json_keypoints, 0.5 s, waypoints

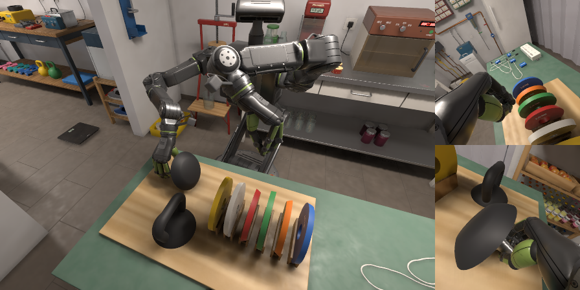R 590 -23 33, -3 26 -96, 100 9 0, 14, tips 18 34 125, 22 63 124, 4 62 121, -12 78 122, -27 81 109. L 564 282 278, 23 19 -96, 19 -97 -14, 0, tips 12 -44 122, 22 -49 125, 4 -52 127, -12 -51 121, -27 -53 109. Base. Camera 941 396 637, -62 -41 -67, -54 84 -1
{"right": {"points": [592.9, -54.3, 148.7, 572.9, -24.1, 33.0, 606.8, -21.0, 32.9], "thumb": [17.6, 33.6, 124.7], "index": [22.4, 63.1, 123.6], "middle": [4.0, 62.1, 120.5], "ring": [-12.3, 78.1, 121.7], "little": [-27.5, 80.5, 109.4]}, "left": {"points": [537.0, 259.9, 392.8, 566.3, 272.5, 276.7, 562.5, 291.9, 279.6], "thumb": [11.7, -43.9, 122.2], "index": [22.3, -49.0, 125.3], "middle": [3.7, -51.9, 126.5], "ring": [-12.0, -51.2, 121.3], "little": [-27.1, -53.1, 109.0]}, "base": [0.0, 0.0, 0.000]}

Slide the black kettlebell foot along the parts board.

{"right": {"points": [590.0, -23.3, 180.1, 578.8, -13.2, 60.6, 599.0, -11.4, 60.6], "thumb": [18.8, 64.4, 111.5], "index": [21.2, 49.5, 118.7], "middle": [5.0, 50.0, 114.6], "ring": [-12.3, 78.0, 121.7]}, "left": {"points": [536.7, 260.0, 393.1, 566.0, 272.6, 276.9, 562.2, 292.0, 279.8], "thumb": [12.7, -44.5, 122.1], "index": [22.1, -47.9, 125.2], "middle": [4.3, -49.3, 125.1], "little": [-27.6, -53.4, 108.9]}, "base": [0.2, -0.1, 0.000]}
